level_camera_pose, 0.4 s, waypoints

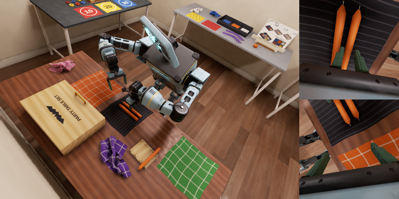R -68 905 846, 29 93 -24, -84 12 -54, 110. L 53 958 703, 0 100 1, 64 -1 77, 27. Base. Camera 1005, 15 76 63, 98 -19 0
R483726461529593476416512446110 L513740426500600501564499577027 B500500500

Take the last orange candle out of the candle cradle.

R483726462 L511740423499600500564500577072
